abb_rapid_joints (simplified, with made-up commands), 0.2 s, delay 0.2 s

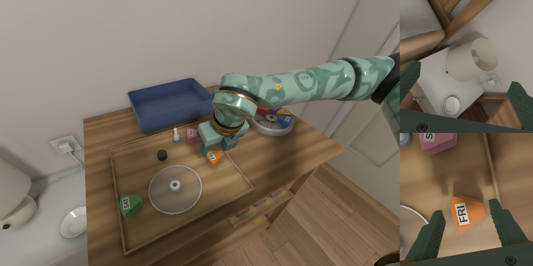R joints 114 54 -99 129 -134 97 47, 489 -209 862, 29 0 -96, 0 -100 0, 56. L joints 65 127 -10 127 -103 85 57, 399 459 1166, 70 29 -66, 65 -63 42, 110. Torso joints 185. Base. Head -25 43. Camera 213 -35 1222, 66 -31 -68, -42 -91 0
T_ROB_R: MoveAbsJ [114.1,54.2,-99.5,129.2,-134.2,96.6,47.4], v10, fine, tool0;
T_ROB_R: g_MoveTo 56.1;
T_ROB_L: MoveAbsJ [65.0,126.8,-10.5,127.4,-102.9,85.1,56.7], v10, fine, tool0;
T_ROB_L: g_MoveTo 110.0;
Set_torso [185.3];
Set_base [0.0,0.0,0.0];
Set_head [-25.0,42.9];

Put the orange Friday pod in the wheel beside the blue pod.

T_ROB_R: MoveAbsJ [110.1,54.9,-100.7,129.4,-138.0,92.9,49.3], v80, fine, tool0;
Set_base [0.1,0.0,0.0];
